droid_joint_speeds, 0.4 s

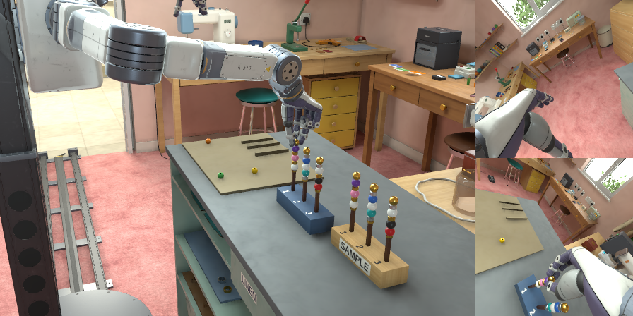R joints 80 82 -91 100 99 -45 -20, 521 -414 174, 0 0 -100, 85 53 0, 7, tips 16 35 125, 24 56 125, 6 59 126, -9 40 61, -21 40 54. L joints 80 73 -51 117 69 -96 52, 500 375 385, 0 0 -100, -96 -29 0, 96, tips 15 12 123, 21 -106 124, 4 -106 125, -13 -107 122, -28 -104 102. Torso joints 758. Base. Camera -22 -1452 591, 33 87 -37, 93 -36 0

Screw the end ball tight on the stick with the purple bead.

[-0.02, -0.01, -0.01, 0.42, -1.49, -0.33, 2.41, 1.00, 0.000, 0.006, -0.002, 0.000, -0.003, -0.001, 0.000, -0.005, -0.004, 0.000, 0.000, -0.006, -0.002, 0.001, -0.007, 0.00, 0.00, 0.00, 0.00, 0.00, 0.00, 0.00, 0.00, 0.000, 0.000, 0.000, 0.000, 0.000, 0.000, 0.000, 0.000, 0.000, 0.000, 0.000, 0.000, 0.000, 0.000, 0.000, 0.001, 0.000, 0.000, 0.000]
